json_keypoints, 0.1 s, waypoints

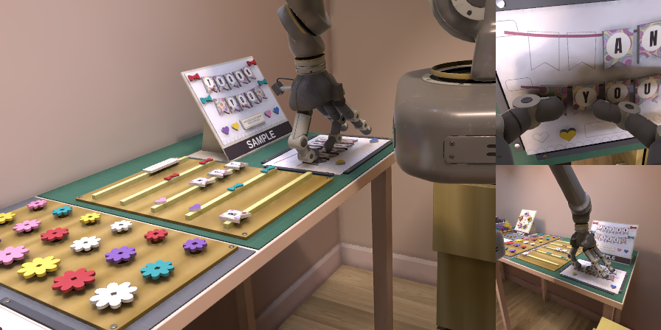R 321 -333 8, -5 -11 -99, -47 -88 12, 30, tips 0 -28 158, 30 125 157, 0 25 160, -30 124 158. Camera 151 700 321, 29 -91 -30, -96 -28 -9
{"arm": {"points": [327.4, -320.5, 127.5, 332.7, -311.5, 5.4, 309.6, -354.9, 11.2], "thumb": [0.0, -27.6, 158.3], "index": [30.3, 124.6, 157.0], "middle": [0.0, 25.2, 159.9], "ring": [-30.3, 123.6, 158.0]}}

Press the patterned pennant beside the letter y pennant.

{"arm": {"points": [345.2, -309.4, 162.1, 350.1, -301.3, 40.0, 327.0, -344.4, 46.2], "thumb": [0.0, -27.2, 158.5], "index": [30.3, 125.1, 157.2], "middle": [0.0, 24.9, 160.0], "ring": [-30.3, 125.0, 157.4]}}
